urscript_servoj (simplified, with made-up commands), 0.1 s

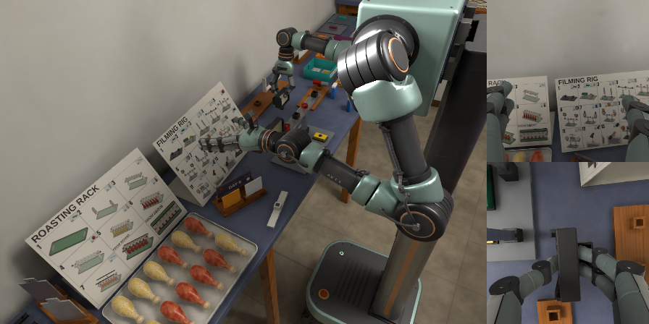R joints 23 16 71 30 -95 -1, 541 -303 156, 1 27 -96, 100 -6 0, 16, tips 0 -16 145, 12 17 146, -12 17 146. L joints -36 10 139 0 -23 92, 457 235 382, 98 -7 -19, -10 -99 -11, 126, tips 0 75 145, 12 -74 147, -12 -74 147. Torso joints 930. Base. Camera -45 828 1000, 43 -58 -69, -85 -51 -11
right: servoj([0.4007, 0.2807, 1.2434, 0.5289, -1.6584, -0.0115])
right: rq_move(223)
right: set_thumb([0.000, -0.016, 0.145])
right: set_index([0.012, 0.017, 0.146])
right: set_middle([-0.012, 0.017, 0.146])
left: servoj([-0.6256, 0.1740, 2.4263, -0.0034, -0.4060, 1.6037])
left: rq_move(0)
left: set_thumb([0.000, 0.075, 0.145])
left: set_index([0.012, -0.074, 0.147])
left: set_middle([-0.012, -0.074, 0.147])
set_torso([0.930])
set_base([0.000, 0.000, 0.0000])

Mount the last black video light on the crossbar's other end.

right: servoj([0.3986, 0.2823, 1.2464, 0.5310, -1.6590, -0.0110])
right: rq_move(252)
right: set_thumb([0.000, 0.008, 0.132])
right: set_index([0.012, -0.003, 0.138])
right: set_middle([-0.012, -0.003, 0.138])
left: servoj([-0.6282, 0.1694, 2.4281, 0.0005, -0.4052, 1.5957])
set_base([0.000, 0.000, 0.0001])
